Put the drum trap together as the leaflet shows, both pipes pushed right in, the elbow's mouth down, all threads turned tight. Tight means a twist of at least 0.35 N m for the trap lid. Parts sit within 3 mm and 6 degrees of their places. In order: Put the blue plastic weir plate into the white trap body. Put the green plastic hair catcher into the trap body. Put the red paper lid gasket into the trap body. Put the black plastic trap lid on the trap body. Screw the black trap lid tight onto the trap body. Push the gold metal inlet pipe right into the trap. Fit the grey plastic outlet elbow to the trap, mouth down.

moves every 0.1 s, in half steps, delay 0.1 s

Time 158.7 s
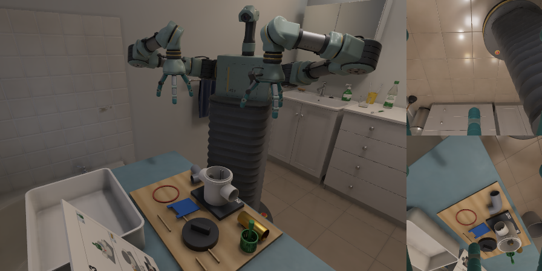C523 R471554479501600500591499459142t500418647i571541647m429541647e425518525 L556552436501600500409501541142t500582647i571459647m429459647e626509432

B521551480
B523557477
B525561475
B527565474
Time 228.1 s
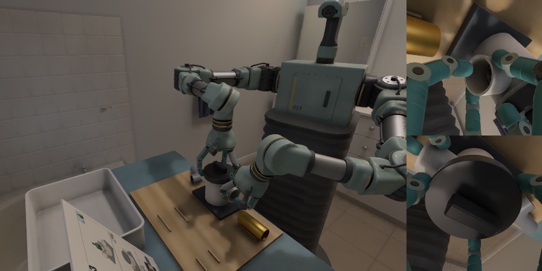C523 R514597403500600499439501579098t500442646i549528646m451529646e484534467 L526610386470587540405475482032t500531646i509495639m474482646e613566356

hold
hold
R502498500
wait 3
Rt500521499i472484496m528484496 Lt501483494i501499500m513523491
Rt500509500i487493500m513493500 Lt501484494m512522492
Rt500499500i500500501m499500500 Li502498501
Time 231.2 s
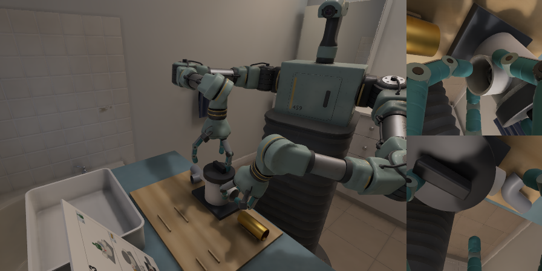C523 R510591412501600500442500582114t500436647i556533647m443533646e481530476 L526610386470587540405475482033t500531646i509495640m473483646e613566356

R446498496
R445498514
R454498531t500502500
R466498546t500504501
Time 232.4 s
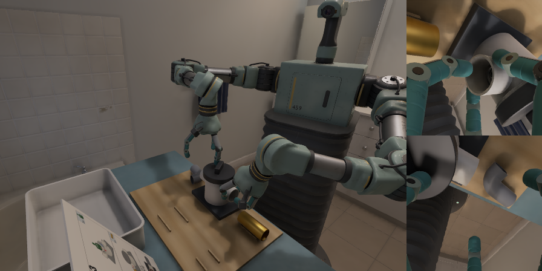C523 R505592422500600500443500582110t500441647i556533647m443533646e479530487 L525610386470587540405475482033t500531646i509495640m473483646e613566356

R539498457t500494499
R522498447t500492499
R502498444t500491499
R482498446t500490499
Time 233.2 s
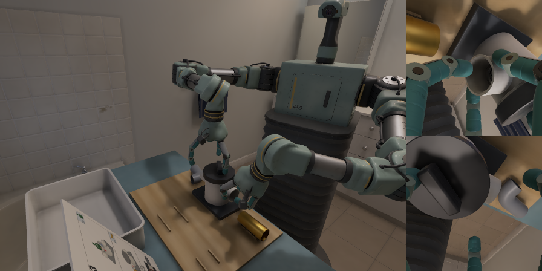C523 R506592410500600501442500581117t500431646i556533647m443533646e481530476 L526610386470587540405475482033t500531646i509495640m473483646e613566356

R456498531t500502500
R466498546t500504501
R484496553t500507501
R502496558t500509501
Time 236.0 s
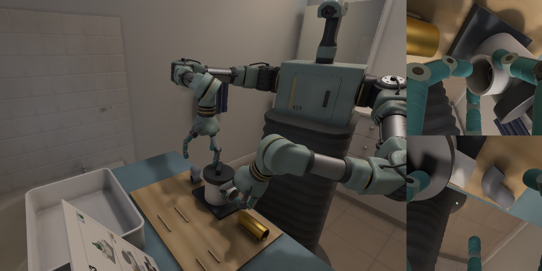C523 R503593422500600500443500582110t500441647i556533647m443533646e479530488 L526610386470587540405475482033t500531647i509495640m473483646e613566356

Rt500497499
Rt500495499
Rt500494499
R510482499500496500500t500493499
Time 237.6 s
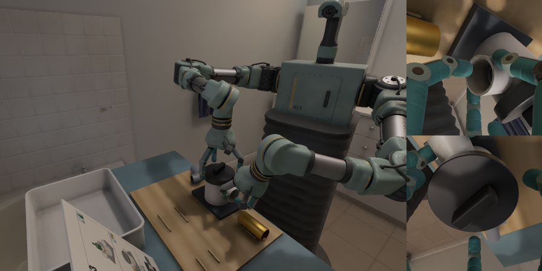C523 R513597403500600500406500534114t500435647i556533647m443533646e484530467 L526610386470587540405475482033t500531646i509495640m473483646e613566356

hold
hold
hold
Rt500504500i496498500m505497500
hold
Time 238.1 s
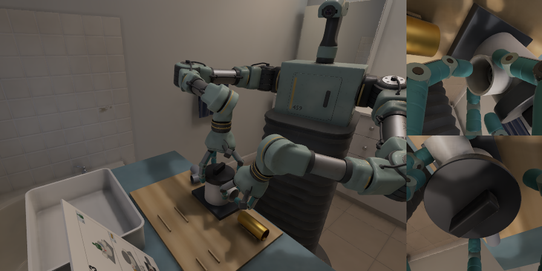C523 R513598403500600500406500535113t500436647i556532647m444533646e484530467 L526610386470587540405475482033t500531646i509495640m473483646e613566356

Rt500504500i496498500
Rt500503500i496498500m505497500
Rt500498500i496498500m505497500
Rt500497500i496497500m505497500
Ri496497500m500499500
Rt500510500i490494500m511493500
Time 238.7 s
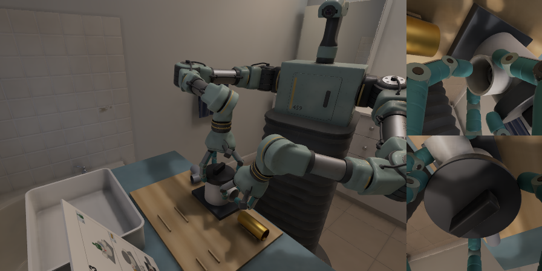C523 R513598403500600500406500535103t500437647i550529647m451529646e484530467 L526610386470587540405475482033t500531646i509495640m473483646e613566356

R504498500t500525499i473484496m528484496
Rt500537495i458476488m543476487
Rt500537494i456475486m545474485
R502498500500498500500
Ri456474486
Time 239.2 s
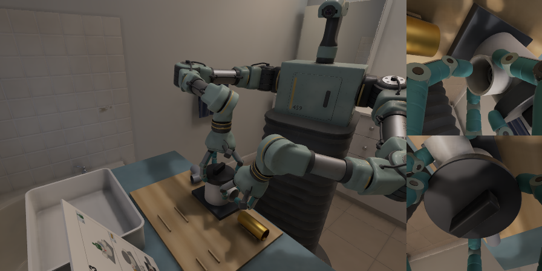C523 R513598403500600500406500534097t500441647i548528646m453528646e484530467 L526610386470587540405475482033t500531646i509495640m473483646e613566356

hold
hold
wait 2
R502498502500524500500
R502498502500546500500
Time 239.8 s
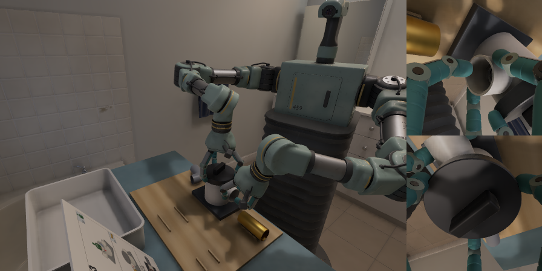C523 R514598403500600500406500534097t500441646i548528647m452528646e484530467 L526610386470587540405475482033t500531646i509495640m473483646e613566356

R502498502500564500500
R502498502500572500500e500526496
R502498502500574500500
R504498502500574500500i456476486m544474485
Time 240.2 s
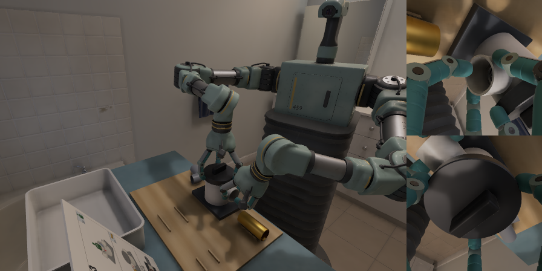C523 R514598403500600500422500562097t500441646i548528647m453528646e484533467 L526610386470587540405475482033t500531646i509495640m473483646e613566356

R502498502500568500500
R502498502500562500500
R502498502500556500500
R502498502500554500500
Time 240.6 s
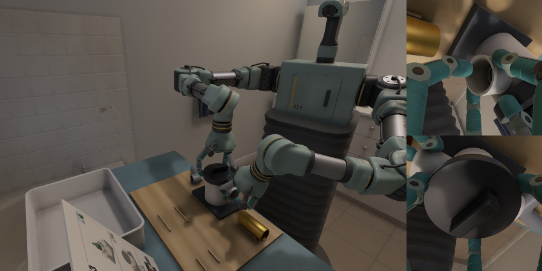C523 R514598403500600500446500584097t500441646i548528647m452528646e484535467 L526610386470587540405475482033t500531646i509495640m473483646e613566356

R502498502500552500500
R502498502500552500500
R502498502500554500500
R502498502500552500500i454477485
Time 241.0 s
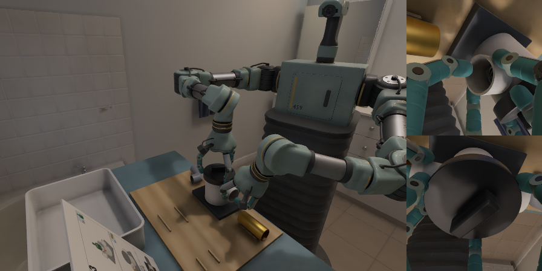C523 R514598403500600500471500596097t500441646i549527647m453529646e484537467 L526610386470587540405475482033t500531647i509495640m473483646e613566356

R502498500500544500500 Lt501483493m511520493
R500498500500534500500i454478486m542472485
R502498502500488500500 L502498502500500500500
hold
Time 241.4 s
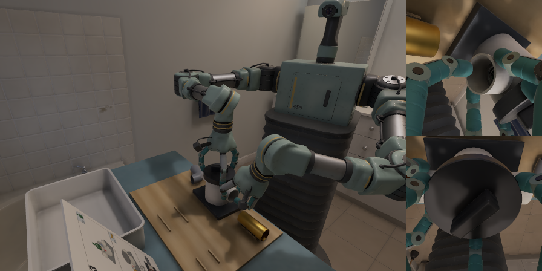C523 R514598403500600500495500600097t500442646i549527646m453530646e484538467 L526610386470587540405475482033t500533647i509495640m475484646e613566356

hold
hold
Rm546476486
Rt500518499i477486497m525487497 Lt501491498m507508498
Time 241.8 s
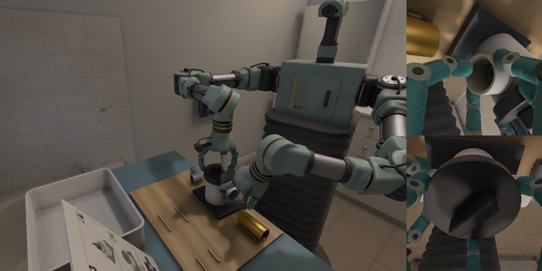C523 R514598404500600500485500599097t500442646i546530647m451527646e484538467 L526610386470587540405475483033t500532646i509495640m474484646e613566356

Rt500501500i499500500m500499500 Lt500501500m501500500
R504496502t500498500i501501500m499500500 Lt500502500i501499500m499500500
Rt500498500i502502500m498501500 L502498500t500503500i503498501m498500500
Rt500497500i502502500m497501500 Lt500504500i504498501m497500500
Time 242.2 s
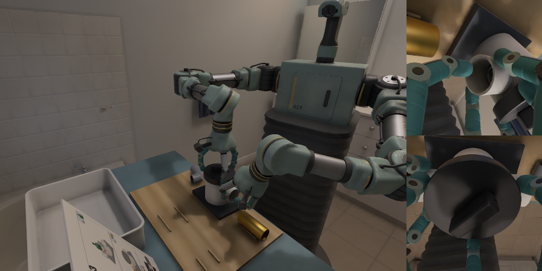C523 R514598404500600500485500599101t500439646i549531647m449528646e484538467 L526610386470587540405475482036t500534646i510494640m473481646e613566356

Rt500494500i506503500m493504500 Lt500508500i514492503m493498500
Rt500494500i508503500m494505500 Li519489505m490497500
Rt500497500i507501500m496504500 Lt500503500i519489505m493498500
Li514492504m497499500
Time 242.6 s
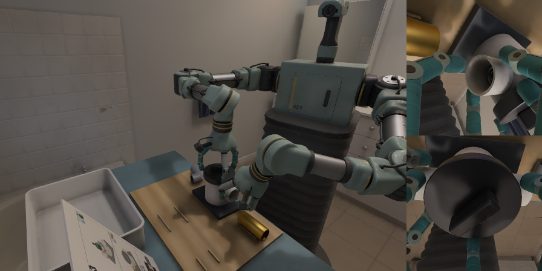C523 R514598404500600500485500599115t500433646i555534647m443532647e484538467 L525610386470587540405475482056t500541646i524486644m466479647e613566356

Ri501499500
R502498500 Li504498501
Li502499500
R502496500 Li502499500
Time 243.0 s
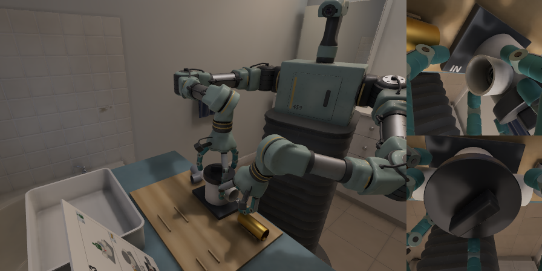C523 R514598404500600500485500599116t500434646i557533647m443533647e484538467 L526610386470587540405475482065t500541647i534480646m464479646e613566356

hold
R502484500 L504496500
R502468500 L504494500
R502444500500504500500 L506486496
R504424502500510502500 L511474491
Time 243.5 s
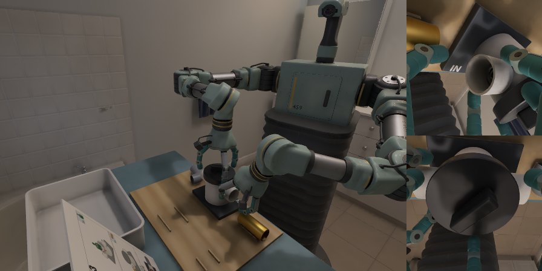C523 R514595403500600500485500599116t500434646i557533647m443533647e484537467 L526610386470587540405475482066t500541647i535480646m464479646e613566356

R504402502500526502500 L519460481498498498500
R504382502502548504500 L528450472495492492500
R502366506502572504500 L536452469491484483500
R495356512504592506500 L539466467488478477500
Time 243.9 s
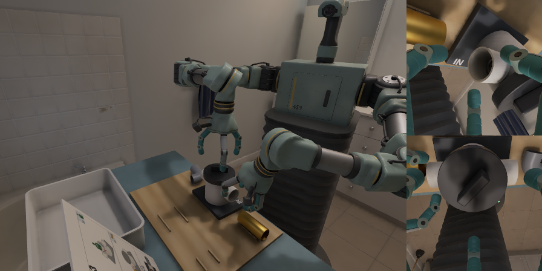C523 R514581404499600501500500600116t500434646i557533647m443533647e484529467 L528604383471588538405477481066t500541647i535480646m464479646e615562354

R486366527501604508500 L543482467482470469500
R474390546501606508500 L545494465477462464500
R463422561501598508500 L549508464469454458500
R459452569502582506500 L551518462465448457500
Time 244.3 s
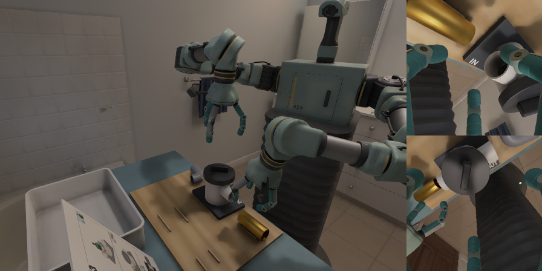C523 R511560409496600503558500582116t500434646i557533647m443533647e485515471 L536602376482596523407492463066t500541647i535480646m464479646e615553351

R457476569500570506500 L547522465465450461500
R457496569499564508500e480518559 L538522471468458470500
R457518569499570508500e477534560 L528516478476470478500
R459544567499584510500
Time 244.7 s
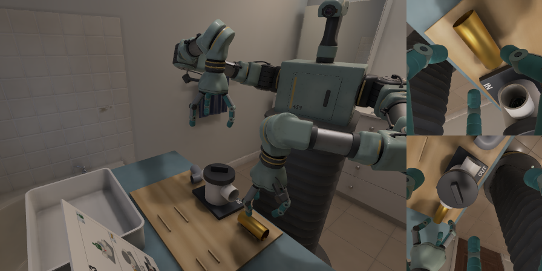C523 R503558420494600505584503555116t500434646i557533647m443533647e482516481 L542606370498600503418500443066t500541647i535480646m464479646e612547352

R463576559497598512500 L510502495
R475608544497606514500 L506498498
R486632527495608514500e486596521
R495648514495608516500e494604506 Le498504502
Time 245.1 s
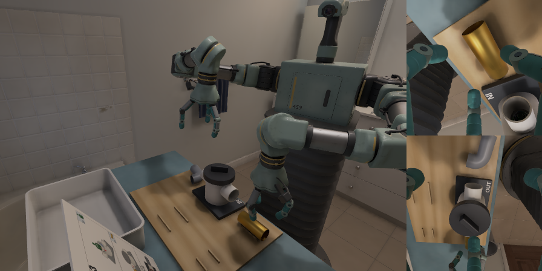C523 R498572428491599508600509503116t500434646i557533647m443533647e479528488 L543606369500600500420500440066t500541647i535480646m464479646e612547352

R502650506493604516500e498606500
R504644502493598516500e502596494
R506626502493584514500e504580496
R504600502493568510500e506564496
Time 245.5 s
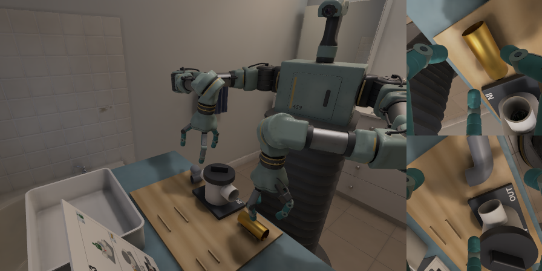C523 R497595429487599510586516452116t500434646i557533647m443533647e479543488 L543606369500600500420500440066t500541647i535480646m464479646e612547352

R504566502495546508500e506548494
R504536500
R504514500498512502500
hold
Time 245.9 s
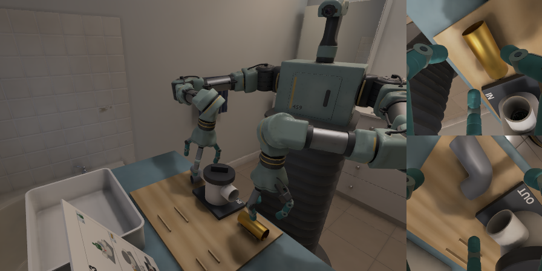C523 R498604429486598511575518436116t500434646i557533647m443533647e479548488 L543606369500600500420500440066t500541647i535480646m464479646e612547352

hold
hold
Rt500505500i497498500m504498500 L502516502t500504500i504498500m497499500
Rt500513500i490494500m511494500 L502536504
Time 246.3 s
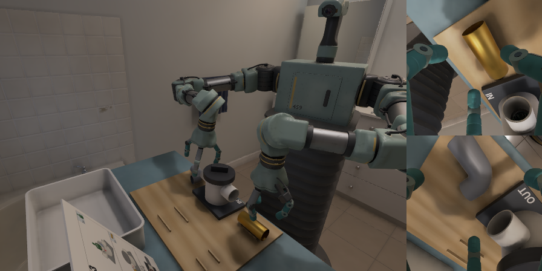C523 R498605429487599511574517435115t500434646i557533647m443532646e480549488 L543606369500600500420500440067t500541647i536479646m464479646e612547352

Ri490494500 L504558504500498500500t500504500i503498500
Ri490494500m511494500 L504566504
Rt500504500i490494500m511494500 L504564502m499499500
Rt500503500i490494500m511494500 L502556502
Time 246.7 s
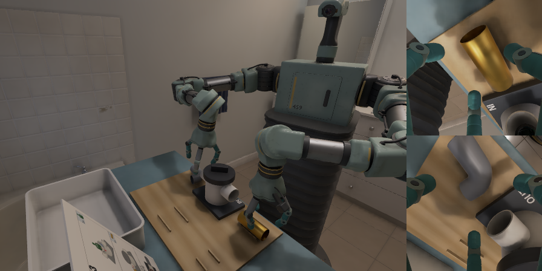C523 R498605429487599511574517435088t500446646i545526647m456525647e480549488 L543616370500600500420500440073t500545646i539478646m461478646e612553353

Rt500505500i490494500m510494500 L502538502
Rt500507500i490494500m510494500
Rt500511500i496497500m504498500 L504506500
Rt500512500i495497500m504498500
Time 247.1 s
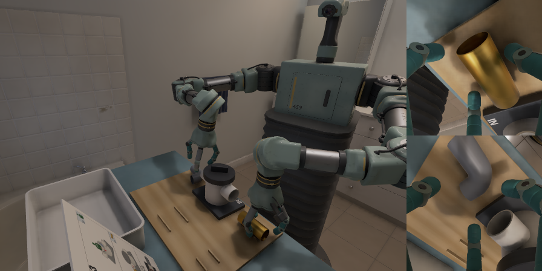C523 R498604429487599511574517435066t500454646i534520647m467519647e480549488 L543621370500600500420500440074t500545646i539478646m461478646e612557354

Rt500501500i498499500
Rt500502499i492496498m508495498
Rt500504500i498499500m501499500
Rt500505500i496498499m503498499
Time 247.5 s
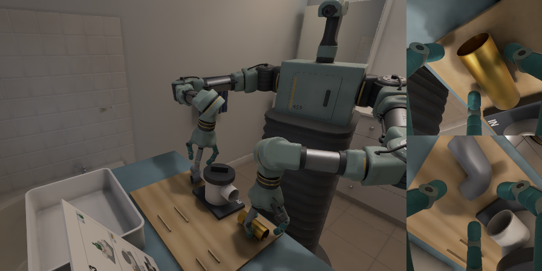C523 R498604429487599511574517435057t500459646i530517646m471517646e480549488 L543621370500600500420500440074t500545646i539478646m461477646e612557354

Rt500500501i502501501m497502501 Lt500498500i499501500m501501500
R502512500502502502500t500501500i499500500m499500500 Lt500495500i496503500m504502500
R500536500502504502500t500502500i502501500m498501500e503510492
R500560500502506502500m499501500e505520492 Lt500495500i496502500m504502500
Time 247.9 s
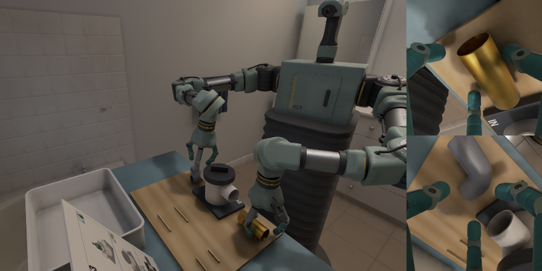C523 R498606429486598511573518434054t500463646i530517646m470517646e480550487 L543621370500600500420500440067t500541647i536479646m464479646e612557354

R500574502502506502500e506532494 Lt500495500i496502500m504503500
R502574502 Lt500501500i496502500m504503500
R504568502 Lt500501500i496502500m504503500
R504550500 Li496502500m504502500
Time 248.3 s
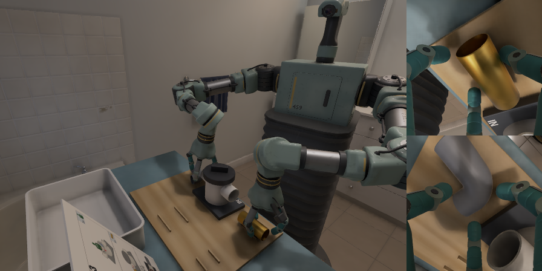C523 R497618429486598513571519432055t500464646i531518646m470518646e481555487 L543621370500600500420500440060t500541647i532482646m468482647e612557354

R504528500 Li496502500m504502500
Li496502500m504502500
Li496502500m504502500
Li496502500m504502500
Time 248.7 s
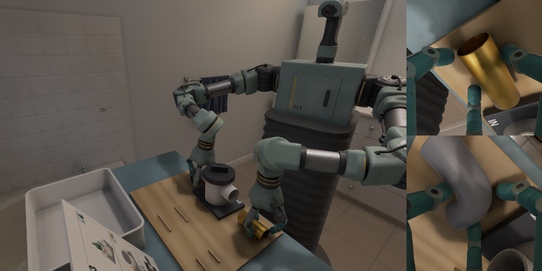C523 R497622429486598513571519433055t500464646i531518646m470518646e481557487 L543621370500600500420500440054t500541647i528484646m472484646e612557354

Li496502500m504502500
Li496502500m504502500
Li496502500m504502500
Li496503500m504502500
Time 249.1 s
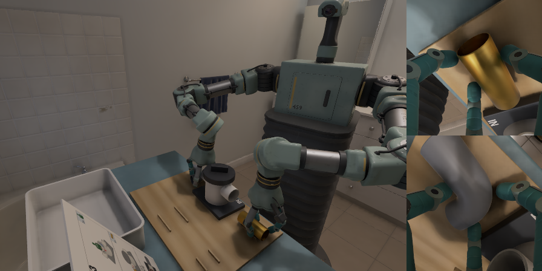C523 R497622429486598513571519433055t500464646i531518646m470518646e481557487 L543621370500600500420500439048t500541647i524486646m476486646e612557354

Li496503500m504502500
Rt500505500i496498500m503498500 Li496503500m504502500
Li496502500m504503500
Rm503498500 Li496502500m504503500
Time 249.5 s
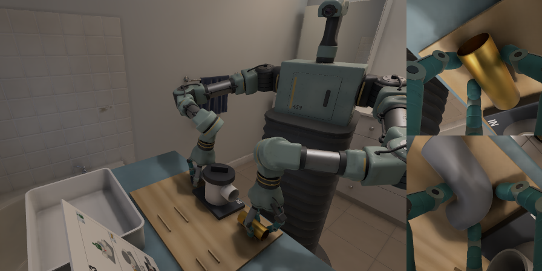C523 R497622429486598513571519433050t500468646i529517646m471517646e481557487 L543621370500600500420500439041t500541647i519489647m481489647e612557354

Rt500505500i497498500m503498500 Li496503500m504503500
Rt500505500i497498500m503498500 Li496503500m500501500
Ri497498500m503498500 Li495503500m499500500
Rt500501500i498499500m502499500 Li495504500
